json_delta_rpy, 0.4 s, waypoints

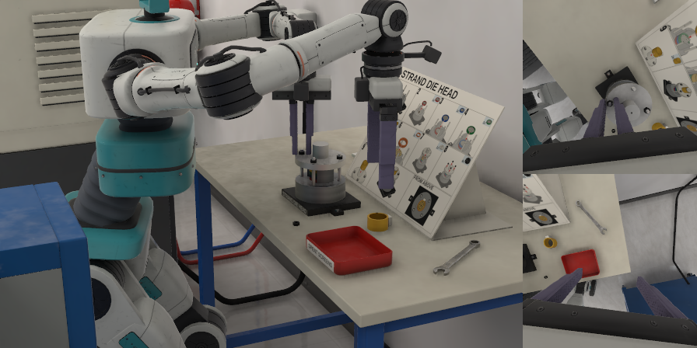R 479 -345 225, 0 0 -100, 0 -100 0, 128. L 373 109 122, 0 0 -100, 100 -8 0, 19. Base. Camera 255 -1767 706, 1 95 -32, 100 -2 -2

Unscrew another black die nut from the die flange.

{"right": {"position": {"x": 0.4, "y": 0.2, "z": -0.4}}, "left": {"position": {"x": -0.4, "y": 0.0, "z": -0.9}, "rotation": {"roll": 0.0, "pitch": 0.0, "yaw": -18.5}}, "base": {"forward": -0.6, "left": 0.0, "turn_left": 0.0}}
